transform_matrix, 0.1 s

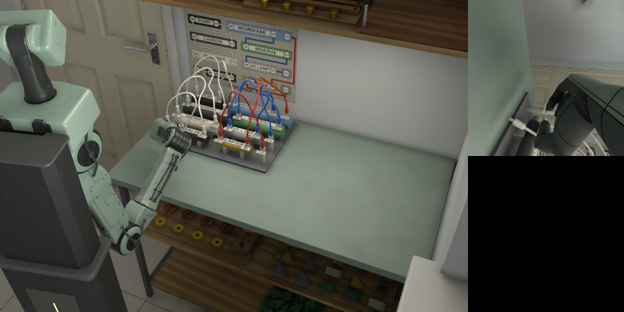R 626 -46 88, 80 -12 -59, 23 97 10, 12, tips 22 34 128, 23 79 131, 8 52 90, -13 48 80. Base. Camera -783 -624 1249, 74 18 -65, 21 -98 -4
matrix: -0.556 0.226 0.800 0.626 0.214 0.969 -0.124 -0.046 -0.803 0.102 -0.587 0.088; gripper: 0.012; thumb: 0.022 0.034 0.128; index: 0.023 0.079 0.131; middle: 0.008 0.052 0.090; ring: -0.013 0.048 0.080
base: 0.000 0.000 0.000

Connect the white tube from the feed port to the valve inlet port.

matrix: -0.483 0.163 0.860 0.627 0.219 0.974 -0.062 -0.057 -0.848 0.158 -0.506 0.078; thumb: 0.022 0.034 0.129; index: 0.023 0.078 0.131; ring: -0.013 0.048 0.079
